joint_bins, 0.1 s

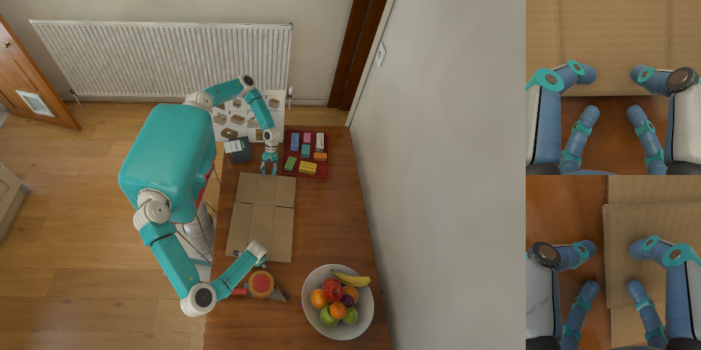R joints 51 55 -77 105 72 -60 12, 389 -218 768, -1 21 -98, 66 73 15, 44, tips 0 -29 123, 28 0 123, 0 28 123, -29 0 123. L joints 37 67 -66 110 -94 47 -92, 363 248 784, 1 -48 -88, -67 -65 35, 44, tips 0 29 123, 29 0 123, 0 -29 123, -28 0 123. Torso joints 466. Base. Camera 478 -665 2129, -9 55 -83, 98 17 1

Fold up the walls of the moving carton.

128 128 128 128 128 128 128 89 128 128 128 128 128 128 128 128 128 128 128 128 127 126 127 126 127 127 127 90 128 128 128 128 128 128 128 128 128 128 128 128 128 128 128 128
